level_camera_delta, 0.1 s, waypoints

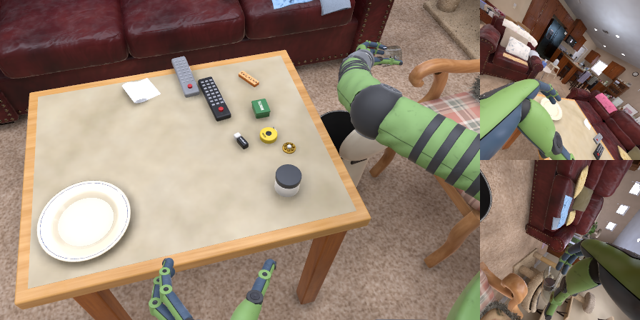R 474 837 1030, 91 26 33, -38 15 91, 68, tips 15 -3 145, 23 81 144, 6 79 144. L -27 532 210, -4 37 93, 100 0 4, 118, tips 15 27 141, 23 -110 144, 6 -110 144. Camera 1564, 0 80 60, 100 0 0

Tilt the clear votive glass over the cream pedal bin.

R499499500503499480485t500512502i499487498m500494499 L499500500500500500500
